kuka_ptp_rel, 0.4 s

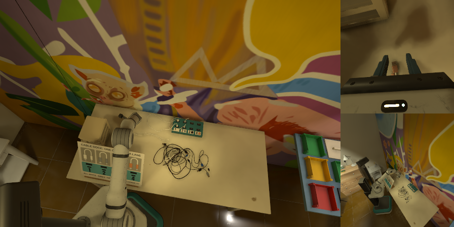R joints -35 58 85 42 40 69, 520 438 784, -18 39 -90, 92 39 -2, 42. Torso joints 511. Base. Camera 173 -166 2194, 41 26 -87, 62 -78 6

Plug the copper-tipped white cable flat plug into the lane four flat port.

PTP_REL {A1 9.13, A2 5.40, A3 -0.09, A4 20.54, A5 16.81, A6 -27.66}
GRIP(26.0)
